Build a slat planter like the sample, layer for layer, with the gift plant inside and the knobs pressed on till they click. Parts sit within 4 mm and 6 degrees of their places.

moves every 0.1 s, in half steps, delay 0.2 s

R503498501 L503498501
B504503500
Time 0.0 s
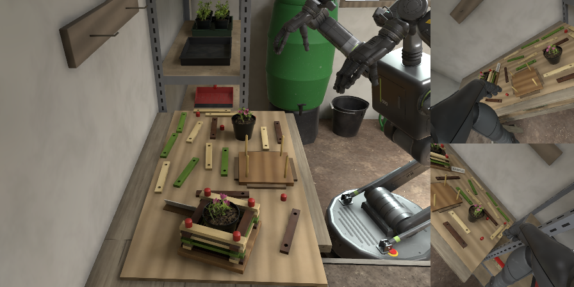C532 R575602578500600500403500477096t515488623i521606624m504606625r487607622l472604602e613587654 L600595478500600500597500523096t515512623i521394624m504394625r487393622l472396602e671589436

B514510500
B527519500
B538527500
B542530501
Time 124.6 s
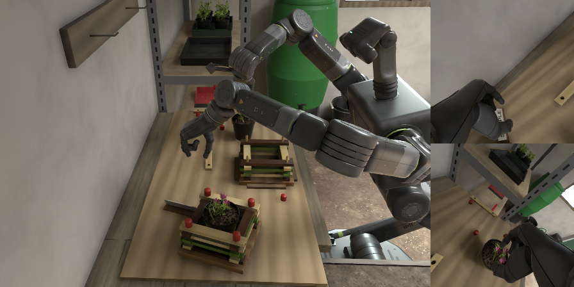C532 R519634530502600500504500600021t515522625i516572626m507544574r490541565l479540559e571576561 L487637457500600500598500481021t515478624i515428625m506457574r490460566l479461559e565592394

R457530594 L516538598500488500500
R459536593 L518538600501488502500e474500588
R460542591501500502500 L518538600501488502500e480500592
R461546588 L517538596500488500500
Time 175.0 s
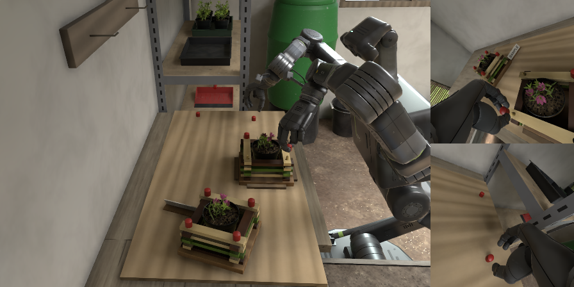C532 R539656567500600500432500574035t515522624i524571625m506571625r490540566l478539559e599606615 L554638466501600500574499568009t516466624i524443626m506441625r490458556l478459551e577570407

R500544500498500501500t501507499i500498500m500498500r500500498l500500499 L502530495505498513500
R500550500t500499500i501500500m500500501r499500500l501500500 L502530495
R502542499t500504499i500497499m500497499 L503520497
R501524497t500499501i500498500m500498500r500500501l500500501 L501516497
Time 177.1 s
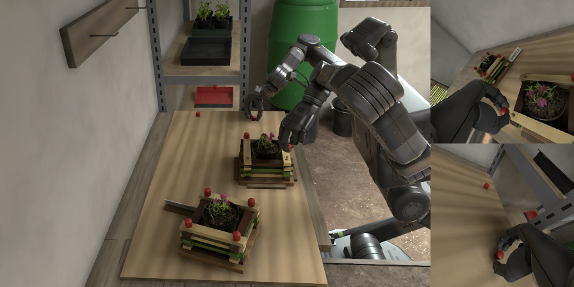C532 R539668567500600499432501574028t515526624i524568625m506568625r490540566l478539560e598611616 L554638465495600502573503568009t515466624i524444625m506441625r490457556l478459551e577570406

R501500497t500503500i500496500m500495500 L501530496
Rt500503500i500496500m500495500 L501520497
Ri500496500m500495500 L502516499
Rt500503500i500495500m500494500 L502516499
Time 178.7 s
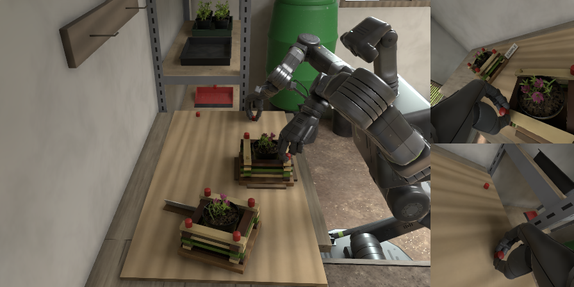C532 R539668567500600499432501574011t516531624i523557625m507557626r490540561l479539555e598611616 L553646465494600505574501568010t515468624i524445625m506441624r490457556l478459551e574573406

R521456414t500511497r500501498l500501498 Lt500505500i500492500m500494500r500501501l500501501
R522462401 L501498497t500512499i501483500m500489500r500500503l501503503
R522466401t500512497m500493497r500501498l500501499e442434425 L501492497t500508500i500487501m500492501r500502506l501502505
R522466401t501513496i499495498e454424417 L502468495500502500500t500504500r500501503
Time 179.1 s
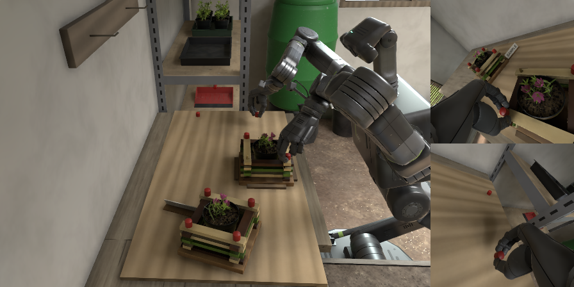C532 R541658556500600499432500574010t515532624i523557625m506557625r490541558l479540552e591602609 L553646465494600505574502568017t515471624i524441625m506437624r490457556l478459551e574572406

R524464400t501514496r499501499l500501499e458432411 L504442486500508500500i499499500r500503504
R525466402r499502499l500501499e460448412 L504432458500524500500r500502504l500500502
R522464401m499492496e464454409 L507436430499540498500
R522466399e469460407 L510460407497552497500l500500502e550574355
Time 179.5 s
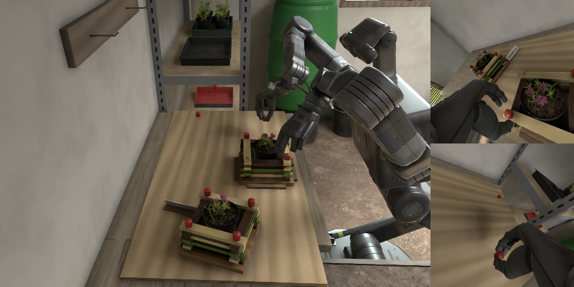C532 R546651535500600500432500574010t515532624i523557625m506557625r490541556l478541551e580587592 L553640464494600505575501566035t515479624i524428625m506429625r490459561l479461556e577572403

R522466399e475464405 L508480397497558497500r500499501e553614350
R521468403e482472407 L508490395495560498500r500499501l500500502
R522466407e489474408 L509490395496560499500
R523470420e495478421 L512490396496562499500e594638407
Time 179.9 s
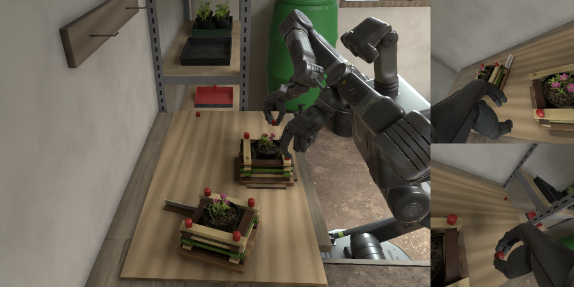C532 R551645516500600500432500574010t515532624i523557625m506557625r490543556l478542551e573578571 L555631449497600505592501540035t515478624i524428625m506429625r490461565l478461558e589586374

R517476439e500484439 L511490400494560500500
R510488467e501492466 L508492414494552500500
L506494434496540499500
Rt500513496 L504496464496524501500
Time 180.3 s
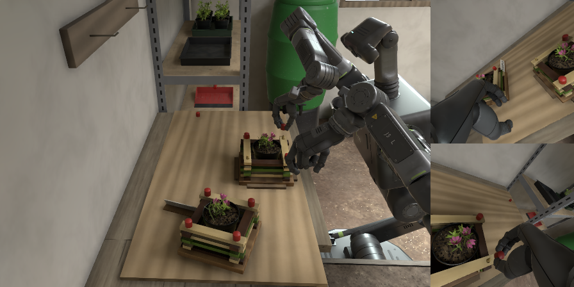C532 R555638496500600500432500574010t516532624i523557625m506557625r490543556l478542551e572573554 L557629423500600503600500491035t515478624i524428625m506429625r490460566l478461559e609614353

L502496489
hold
hold
hold
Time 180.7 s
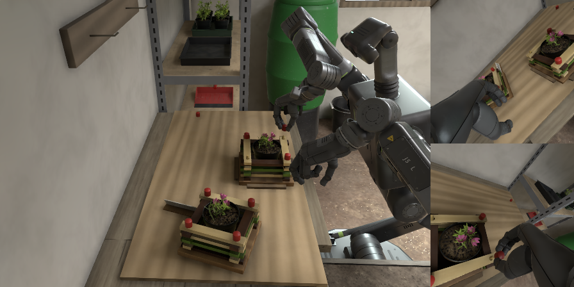C532 R556638494500600499432500574010t515532624i523557625m506557625r490543556l478542551e573573553 L558629413500600501596501472035t515478624i524428625m506429625r490460566l478461559e618622351

hold
R501498504 L504498505
R502498506 L505498507
hold
hold
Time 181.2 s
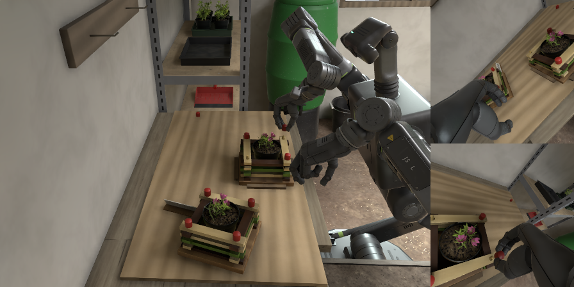C532 R556638495500600499432500574010t515532624i523557625m506557625r490543556l478542551e573573553 L558629414500600500596500473035t515478624i524428625m506429625r490460566l478461559e617622351

hold
Rt499513496i500495499 Li500499500
Lt515495500i501489501m500495501r500500502
Lt540474492i502467497m500473504r499500517l501502505
Lt550454477i503447485m499452499r496474548l497493528
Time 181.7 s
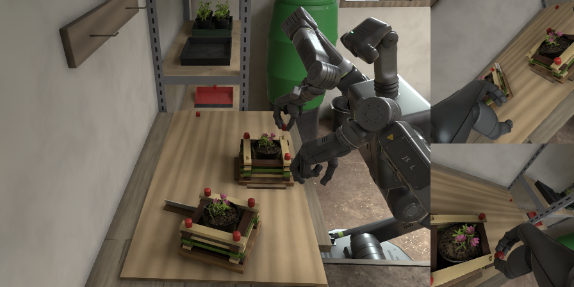C532 R556638495500600499432500574010t515532624i523557625m506557625r490543556l478542551e573573553 L558629414500600500596500472035t515478624i524428625m506429625r490460566l478461559e617622351

Lt535440461i502445473m498439484r493422545l487457544
Lt500441457i501467480m498453479r493403514l477425523
Lt487462472i500487489r496426483l484430498
Lt489483487i500495495m500489491r500477488l497459482
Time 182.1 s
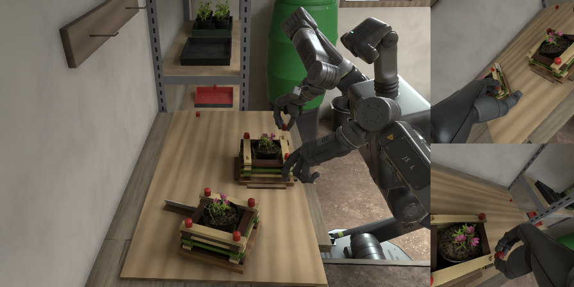C532 R556638495500600499432500574010t514532624i524556625m506557625r490543556l478542551e573573553 L558629414500600500596500473044t564445611i526383617m506390628r488449605l480458580e617622351

Lt496499500i496507507m500501501r501497497l501487491
Lt498513509i491537524m499537517r501525514l502503502
Lt491528513i491570527m500586505r503567510l506537516
Lt479540508i496579513m501591468r506590476l514572499
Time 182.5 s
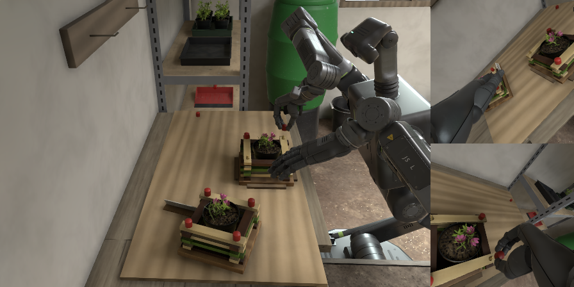C532 R556638495500600499432500574010t514532624i524556625m506557625r490543556l478542551e573573553 L558629414500600500596500473026t559398575i526361602m505353608r483363605l459380589e617622351

Lt468544496i499552501m502558450r506566451l515569467
Li500522497r503526455l505539458
Rt502513496m500491495 Lt487516496i500503499m501503487l505509476
Lt494505497i500503499m500501496r500500493l504500494
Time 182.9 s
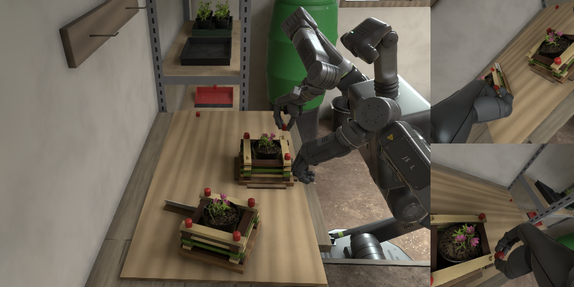C532 R556638495500600499432500574010t514532624i524556625m506557625r490543556l478542551e573573553 L558629414500600500596500473000t537438586i517444627m505453588r489456588l472453588e617622351

R501502502 Lt497502498i500504499l502499496
R501516502503498501500 Li500504499m500500499l501499496
R501528502503498503500
R501526502
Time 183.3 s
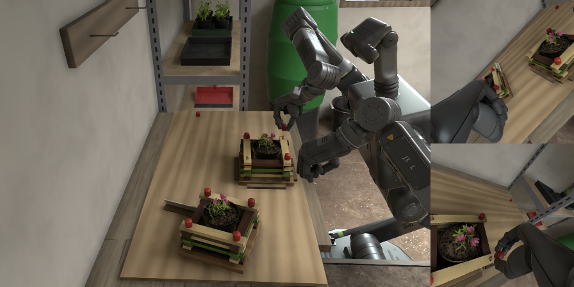C532 R556638495500600499432500574010t515532624i524556625m506557625r490543556l478542551e572573553 L558629414500600500596500473000t522455581i517450625m506457574r490460567l478462562e617622351

R501518504
R503516503
R503516501
R503510501
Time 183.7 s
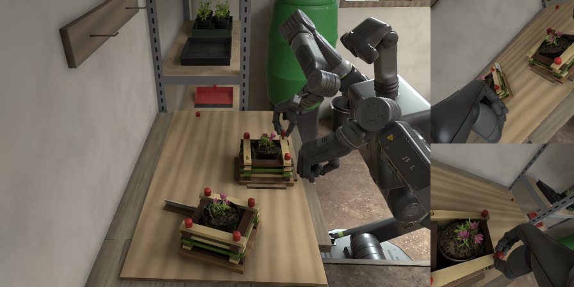C532 R555644495499600501432498573010t515532624i524556625m506557625r490543556l478542551e571575551 L558629414500600500596500473000t521455580i517452625m506456574r490460566l478461560e617622351

hold
hold
R501500502t501507498i499498499m500496498
Rt499500500i500499500m500499500
Rt500499500i500501500m500501500
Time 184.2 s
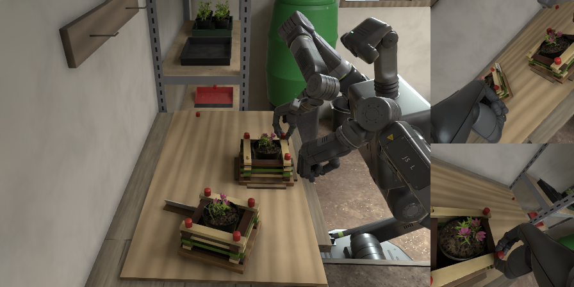C532 R555646495499600501432498573010t515532624i524556625m506557625r490543556l478542551e570576551 L558629414500600500596500473000t521455580i517452625m506456574r490460566l478461560e617622351

Rt500499500i500502500m500501500
Rt500499500i500503500m500502500
Rt500498500i500503500m500503500
Rt500492500i500511500m500511500r500499504l500499503
R503492503t500491500i500512500m500512500
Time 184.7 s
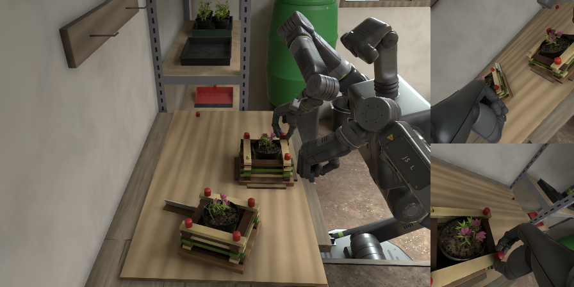C532 R555646495499600501432498573015t515529624i524559625m507559625r490543556l478542551e570576551 L558629414500600500596500473000t521455580i517452625m506456574r490460566l478461560e617622351

R498466507t500495500r500498507l501498506
R490442514l501499503
R469446539r500501503
R449464565r500500502l500500502e513504566
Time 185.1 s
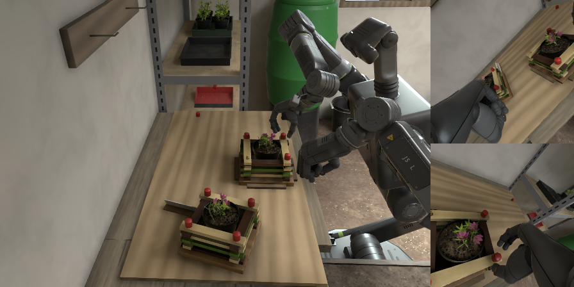C532 R555643495499600501432498573034t514522624i524570625m507571625r490541560l478540554e570575552 L558629414500600500596500473000t521455580i517452625m506456574r490460566l478461560e617622351

R435490580r500500502e518504570
R431512582r500499502e520506563
R432520579500500500500l500500502e511520560
R432520579e502532561
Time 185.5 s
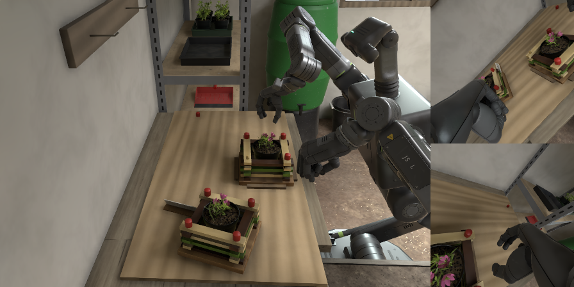C532 R545636507499600501432499573035t515522624i524571625m507572625r490541564l478540558e574575565 L558628414500600500596500473000t521455580i517452625m506456574r490460566l478461560e617622351

R431522582r500500501l501500501e502534559
R432522583e504534554
R432522583e505534549
R432522583500500500500
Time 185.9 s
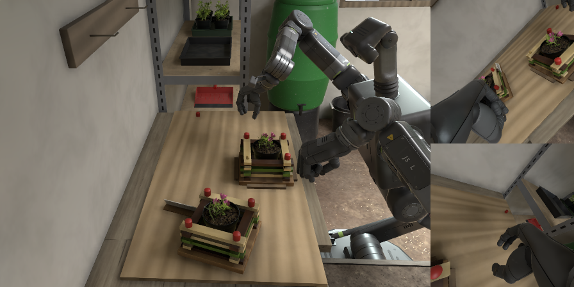C532 R527641526500600501432499573035t515522624i524571625m507572625r490540566l479540559e575580578 L558628414500600500596500473000t521455580i517452625m506456574r490460566l478461560e617622351

R431520582
R431522582
R431522582
R433522581
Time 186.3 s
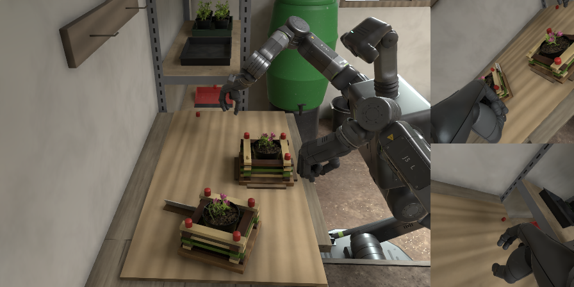C532 R512646543501600500432500573035t515522624i524571625m507572625r490541566l479540560e576588588 L558629414500600500596500473000t521455580i517452625m506456574r490460566l478461560e618622351

R433520581
R431520580498500501500
R431520580
R434520578
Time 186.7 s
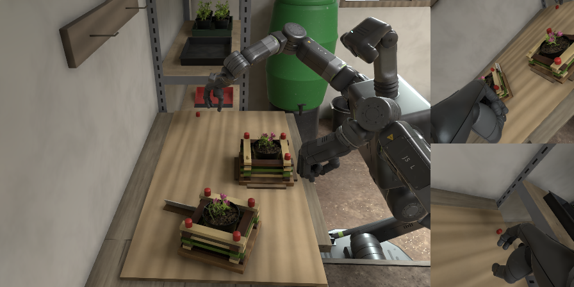C532 R497651561501600500432500573035t515522624i524571625m507572625r490541566l479540560e575595593 L558629414500600500596500473000t521455580i517452625m506456574r490460566l478461560e618622351

R441516567
R453512553
R474506528
hold
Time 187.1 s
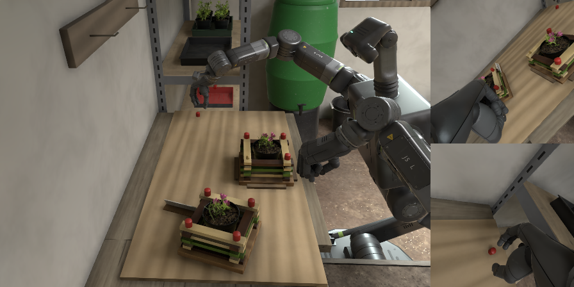C532 R483656577501600500432501573035t515522624i524571625m507572625r490541566l479540560e572601593 L558629414500600500596500473000t521455580i517452625m506456574r490460566l478461560e618622351

hold
hold
hold
hold
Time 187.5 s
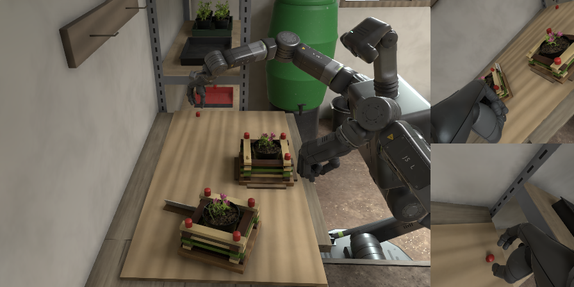C532 R481657579501600500432501573035t515522624i524571625m507572625r490541566l479540560e571603593 L558628414500600500596500473000t521455580i517452625m506456574r490460566l478461560e618622351

hold
R501496497
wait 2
R501498502
hold
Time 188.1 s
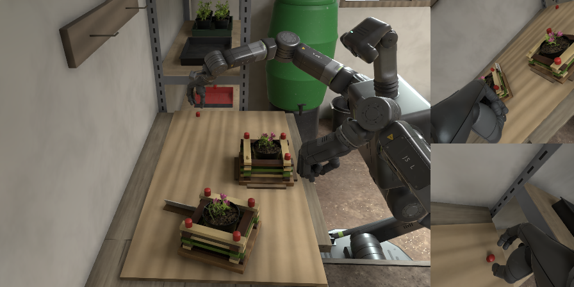C532 R480656578500600500432500573035t515522624i524571625m507572625r490541566l479540560e571603592 L558629414500600500596500473000t521455580i517452625m506456574r490460566l478461560e618622351

R503512501t501501500i500499500m500499500
R501534504500502500500t501505499i499498500m500498500r500500499
R502548506t500502500i500498500r500499500
R502548506t500502500i500499500
R501534504t500506499i500497499m500497499r500500499l500500499
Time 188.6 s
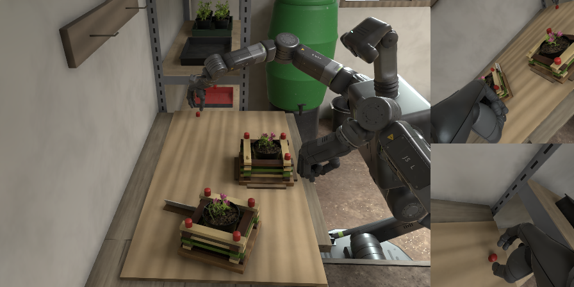C532 R480661579501600500432501574031t515524624i524570625m507571625r490540566l479540559e570604593 L558629414500600500596500473000t521455580i517452625m506456574r490460566l478461560e618622351

R503514501t500501500i499500500m500499500r500501500l500499500
Rt500505499i500498500m500498500r500501499l500500499
Rt500498501i500500501m500500501r500500501l500500501
Rt500502500i500499500m500499500r500499500l501500500
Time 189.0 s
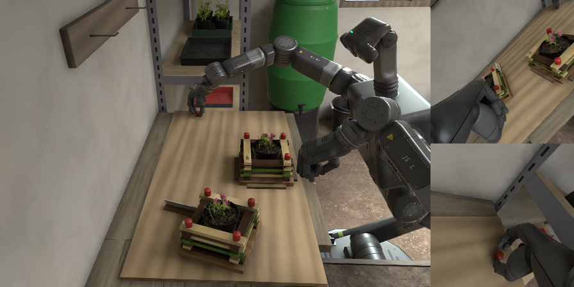C532 R480668579501600500432501574026t515527624i523568625m507569625r490540566l479539559e570607593 L558629414500600500596500473000t521455580i517452625m506456574r490460566l478461560e618622351

Rt500497501r500500501l500500501
hold
Ri500501500
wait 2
R501498502t500506500i500496501m500496501
hold
R503500501t500506500i500495500m500495500
Rt500505500i500493500m500494500
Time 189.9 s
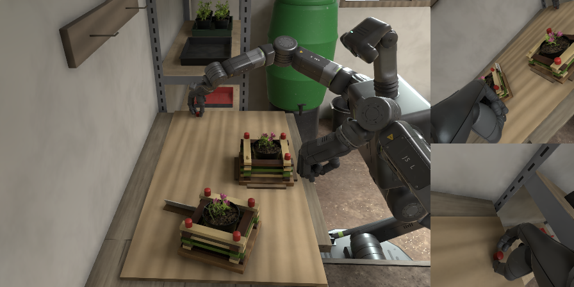C532 R480667579501600500432500574023t515529625i523566626m507566626r490540567l478539560e570607593 L558629414500600500596500473000t521455580i517452625m506456574r490460566l478461560e618622351

Rt500505500i500493500m500494500
Rt500505500i500493500m500494500
Rt500504499i500497499m500498499r500500499
Rt501510497i499496498m499497498r500500498l501500498
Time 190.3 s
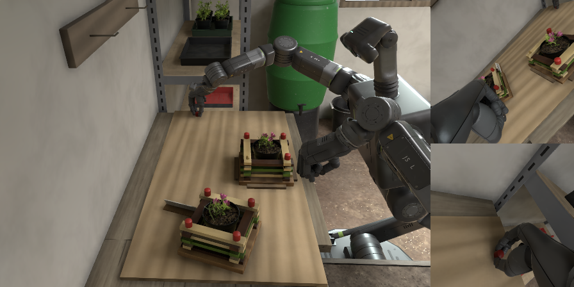C532 R480668579500600500432500574012t515533625i524560626m507560626r490540567l478539560e570608593 L558629414500600500596500473000t521455580i517452625m506456574r490460566l478461560e618622351

Rt502516494i499494497m499495497r500500497
Ri498492497m500494497r500500497l501500497
Rt502515495i498490497m500493497r500500497
Rr500500497l500500497
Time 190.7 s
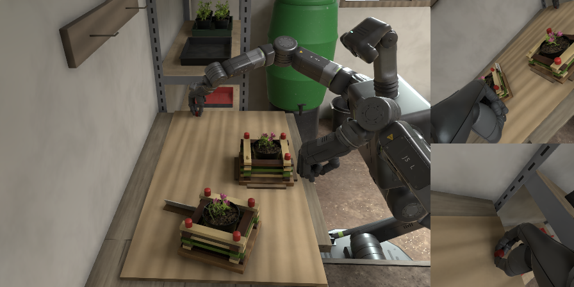C532 R480668579501600500432500574009t515536624i524560626m506559625r490540564l479539558e570608593 L558629414500600500596500473000t521455580i517452625m506456574r490460566l478461560e618622351

Rr500500497
R502494499r500500497l500500498
R507474489r500501497l500501498
R512452473500496500500
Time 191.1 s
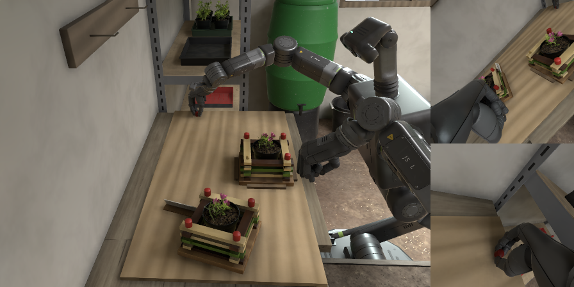C532 R480668579501600500432500574008t515536624i524559626m506558625r490540561l479539555e570608593 L558629414500600500596500473000t521455580i517452625m506456574r490460566l478461560e618622351

R522452443500492500500r500501498l500501498
R533468420500488500500
R537476406500488500500
R536478404500488500500r499501499l500501499e494474477
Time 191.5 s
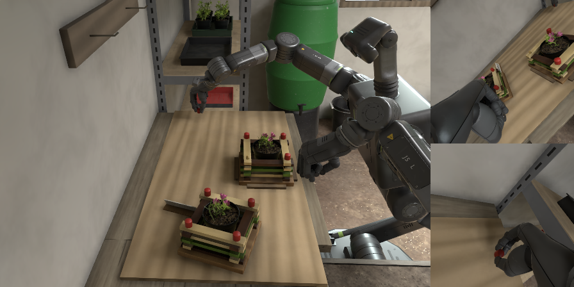C532 R484660571500600500430500571008t515536624i524559626m506558625r490541558l478541552e571604593 L558628414500600500596500473000t521455580i517452625m506456574r490460566l478461560e618622351

R536476404500486500500e493472473
R537478406500486500500e492474471
R539478406499488498500i498490496r500501499
R537478406499488498500
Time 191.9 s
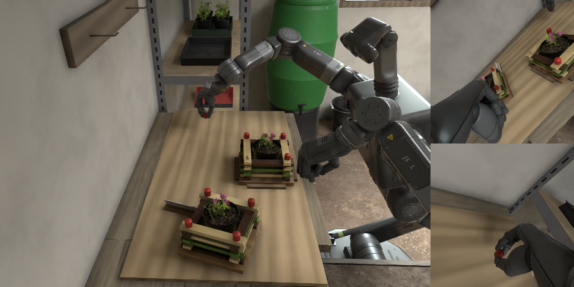C532 R492655550500600501423500564008t515536624i524559626m506558625r490542557l478542551e570598589 L558629414500600500596500473000t521455580i517452625m506456574r490460566l478461560e618622351

R537476406498488501500
R537478406498488501500
R539478406500486500500
R537478406500486500500
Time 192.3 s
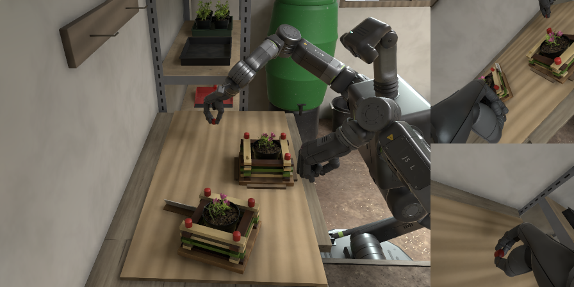C532 R500651529500600500418500557008t515535624i524559626m506558625r490543556l478542551e568594581 L558629414500600500596500473000t521455580i517452625m506456574r490460566l478461560e618622351

R538478408500488500500
R538478408499488498500e489478440
R537478406499486498500e491480438
R537476406498486501500e492482435
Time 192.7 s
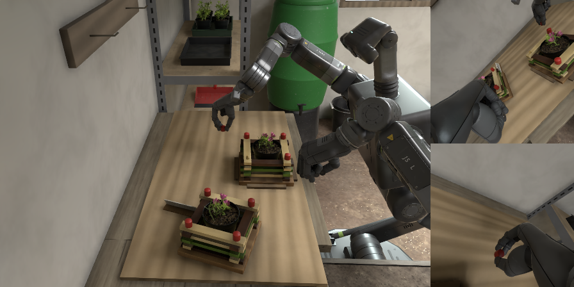C532 R507647511500600501413500549008t515535624i524559626m506558625r490543556l478542551e565590570 L558629414500600500596500473000t521455580i517452625m506456574r490460566l478461560e617622351

R538478408498488501500e496482434
R538476408498488501500e496486429
R537478406500488500500e497490427
R536478409500486500500
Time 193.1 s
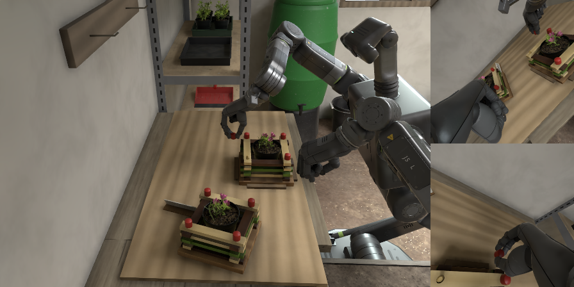C532 R516642488500600500408500540008t515535624i524559626m506558625r490543556l478542551e563585556 L558629414500600500596500473000t521455580i517452625m506456574r490460566l478461560e617622351

R533480420500488500500
R525486440498492501500e499504454
R514490467498496501500e495510474
hold
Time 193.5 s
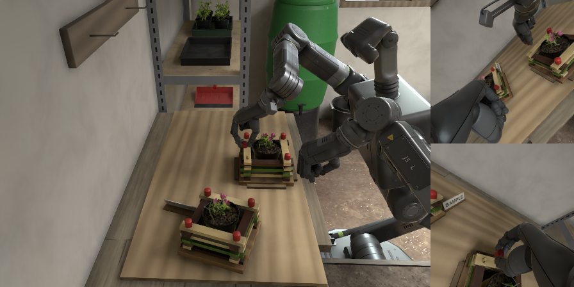C532 R523638470500600501405500531008t515535624i524559626m506558625r490543556l478542551e564583541 L558629414500600500596500473000t521455580i517452625m506456574r490460566l478461560e617622351

hold
hold
hold
hold
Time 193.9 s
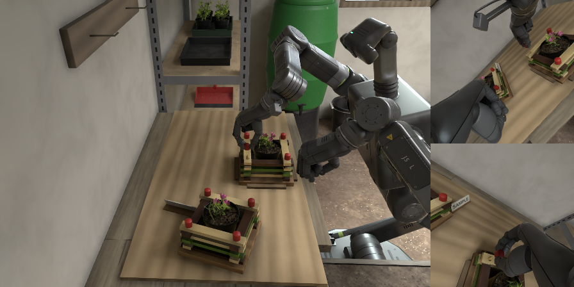C532 R524638467500600500405500530008t515535624i524559626m506558625r490543556l478542551e563584538 L558629414500600500596500472000t521455580i517452625m506456574r490460566l478461560e617622351

R504514501505498502500t503515495e491514486
R508530499511498507500e484526480
R506530498508500506500e483530483
R502520499e487524492
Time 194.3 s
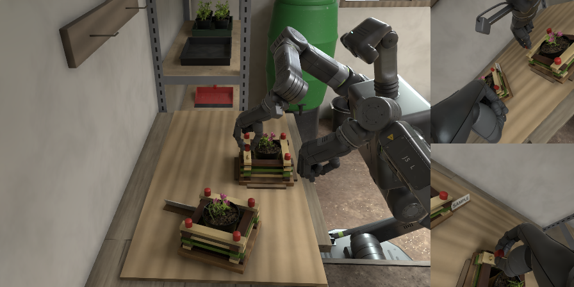C532 R524640467499600503404498530008t515535624i524559626m506558625r490543556l478542551e562585538 L558628414500600500596500473000t521455580i517452625m506456574r490460566l478461560e617622351

R503516501e487524498
R503514503e486526496
R501510504
hold
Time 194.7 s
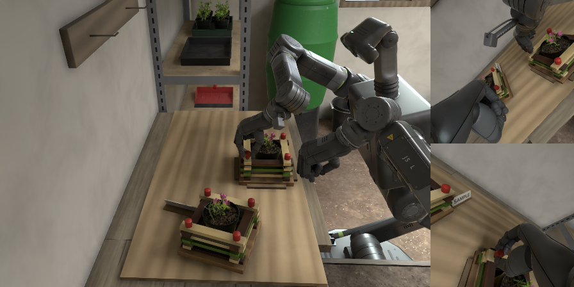C532 R524645467497600505405495530008t515535624i524559626m506558625r490543556l478542551e559590536 L558629414500600500596500473000t521455580i517452625m506456574r490460566l478461560e617622351

hold
hold
hold
hold
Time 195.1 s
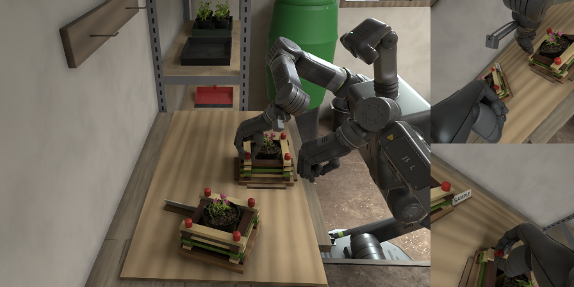C532 R524646467497600505405496530008t515535624i524559626m506558625r490543556l478542551e558593536 L558629414500600500596500473000t521455580i517452625m506456574r490460566l478461560e617622351

hold
hold
R501498504
hold
hold
